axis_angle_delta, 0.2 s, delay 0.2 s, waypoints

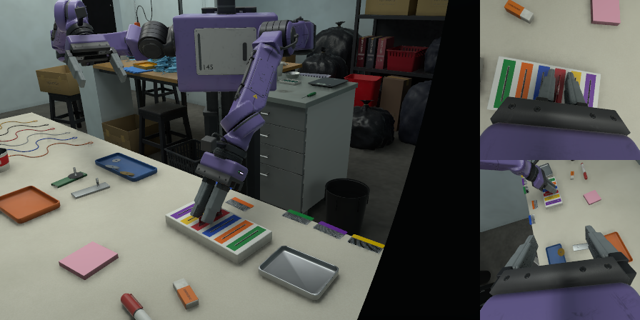R 470 -283 278, 55 49 -67, 69 -73 3, 94. L 736 -11 47, 46 -39 -80, -65 -76 0, 22. Camera 1421 99 461, -92 -4 -39, -4 100 -2

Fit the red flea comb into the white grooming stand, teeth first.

right position: -0.1 0.0 0.1
left position: -0.6 0.5 2.9; rotation: 0.15 -0.80 -0.58 0.7; gripper: 3.8
